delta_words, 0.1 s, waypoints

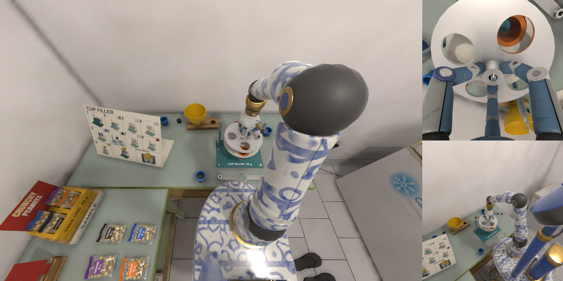R 168 563 430, -1 100 0, -100 -1 -1, 24, tips 0 -20 145, 17 10 145, -18 10 146. Base. Camera 756, 0 82 57, 100 0 0

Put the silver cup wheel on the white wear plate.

R down 8 near 1 tipright 1 close 15t500509496i487493494m513492493 B501500501
